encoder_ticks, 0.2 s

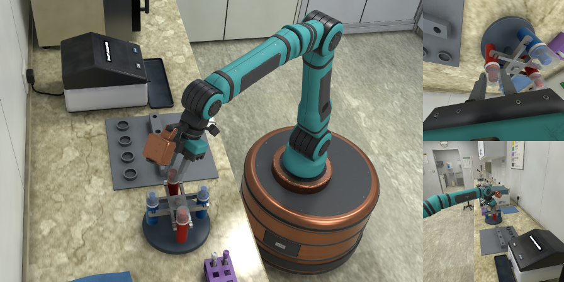R joints -30 10 80 0 65 0, 755 394 151, 36 21 -91, -49 87 0, 31. Camera 1034 1313 1225, -27 -66 -70, -95 31 8
1711,2167,2957,2048,2785,2048,31

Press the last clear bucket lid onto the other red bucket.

1711,2167,2959,2048,2783,2048,0
